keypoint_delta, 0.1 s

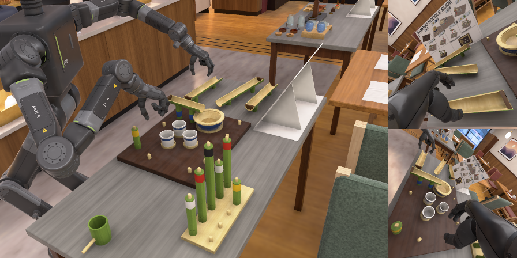R -177 584 1019, -1 100 2, 85 0 53, 37, tips 15 21 125, 24 73 126, 6 73 125, -10 40 66, -21 39 60. L -7 663 1533, 0 100 0, -97 0 23, 60, tips 15 -9 125, 23 -84 125, 7 -85 126, -10 -40 66, -21 -39 59. Base. Camera 801, -3 54 84, 100 6 0

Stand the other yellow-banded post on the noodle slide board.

R551482456489499511510500487t500500500i500500500m500500500r500501499l500500500 L500500500496500501504500499t500500500i500500500m500500500r500500500l500500500 B500500500
